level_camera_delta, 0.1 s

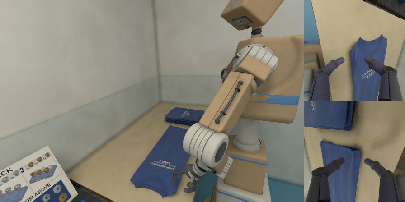R 358 626 1150, -50 82 27, 75 57 -35, 49, tips 0 -33 146, 0 33 146. L 81 626 581, -50 82 27, -74 -57 35, 49, tips 0 33 146, 0 -33 147. Base. Camera 692, -3 31 95, 100 9 0

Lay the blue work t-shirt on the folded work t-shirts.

R503475498497500495499t500500500i500500500 L503475499497500495499t500500500i500500500 B500500500
